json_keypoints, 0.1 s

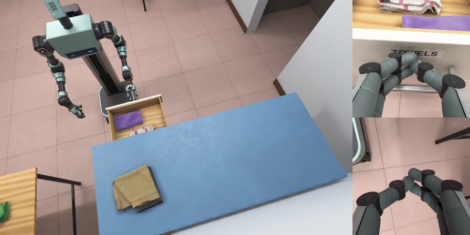R 382 -241 670, 25 23 -94, 97 -7 24, 0, tips 0 -5 144, 12 4 147, -12 3 147. L 406 262 746, 83 -1 -55, -1 -100 0, 0, tips 0 5 145, 12 -1 144, -12 -3 146. Base. Camera 1358 448 2301, -40 8 -91, 28 96 -4
{"right": {"points": [351.2, -267.9, 782.9, 372.1, -239.8, 667.7, 391.5, -241.2, 672.5], "thumb": [0.0, -4.6, 143.5], "index": [11.5, 4.2, 146.6], "middle": [-11.5, 3.3, 146.9]}, "left": {"points": [306.0, 263.0, 812.0, 406.1, 251.5, 746.0, 406.4, 271.5, 746.0], "thumb": [0.0, 5.3, 144.6], "index": [11.5, -1.4, 143.5], "middle": [-11.5, -3.0, 146.2]}, "base": [0.0, 0.0, 0.000]}

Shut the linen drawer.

{"right": {"points": [352.6, -268.2, 782.2, 373.0, -239.9, 667.0, 392.4, -241.4, 671.8], "index": [11.5, 2.7, 146.4], "middle": [-11.5, 0.8, 145.8]}, "left": {"points": [336.9, 260.9, 813.9, 437.4, 249.3, 748.5, 437.7, 269.3, 748.5], "thumb": [0.0, 4.6, 144.1], "index": [11.5, -2.6, 145.5], "middle": [-11.5, -2.4, 145.9]}, "base": [0.2, 0.0, 0.000]}
